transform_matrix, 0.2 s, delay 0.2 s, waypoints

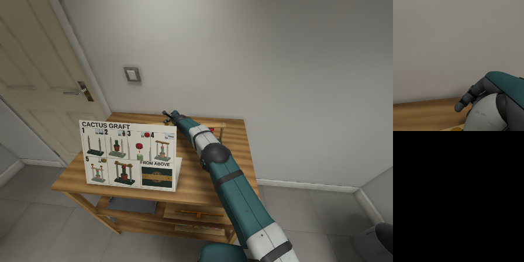R 723 571 54, 10 77 -63, 99 -13 0, 23, tips 15 20 124, 15 74 126, 6 44 74. Base. Head 14 43. Camera 20 194 674, 71 18 -68, 25 -97 0
matrix: 0.082 0.991 0.105 0.723 0.621 -0.133 0.772 0.571 0.779 0.002 -0.626 0.054; gripper: 0.023; thumb: 0.015 0.020 0.124; index: 0.015 0.074 0.126; middle: 0.006 0.044 0.074
base: 0.000 0.000 0.000
head: 0.248 0.752

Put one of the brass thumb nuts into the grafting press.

matrix: 0.080 0.991 0.103 0.723 0.620 -0.131 0.773 0.571 0.780 0.002 -0.625 0.046; thumb: 0.015 0.021 0.124; index: 0.015 0.072 0.126
